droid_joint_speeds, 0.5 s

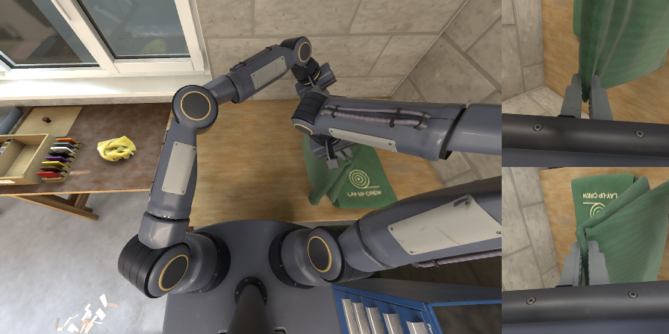R joints -3 7 22 124 -55 91 47, 315 -292 1139, 0 -67 -74, 0 74 -67, 6. L joints -25 72 45 41 -29 61 -132, 541 -291 1138, 1 -67 -74, -1 74 -67, 7. Torso joints 589. Base. Head -2 61. Camera 38 -4 1584, 48 -2 -88, -4 -100 0

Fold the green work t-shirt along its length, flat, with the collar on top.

[0.00, 0.00, 0.00, 0.01, 0.00, 0.00, 0.01, 0.95, -0.01, 0.00, 0.00, -0.01, 0.00, 0.00, -0.01, 0.95, 0.000, 0.000, 0.000, 0.000, 0.00, 0.00]
